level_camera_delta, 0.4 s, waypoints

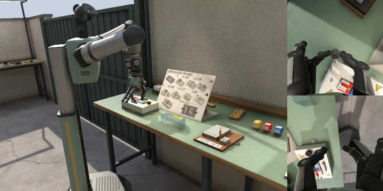R -63 451 1403, 0 100 -1, -80 -1 -60, 41, tips 0 -31 145, 23 102 129, 0 28 147, -23 99 133. L -80 478 1786, 17 92 34, 90 0 -44, 22, tips 0 21 145, 23 -80 145, 0 -18 147, -23 -85 143. Base. Camera 603, -2 29 96, 100 6 0

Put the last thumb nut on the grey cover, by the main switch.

R500500501500500500501t500499500i500500500m500500500r500504496 L454499418499510501486t500490497i500499500m500515495r500495497 B500500500
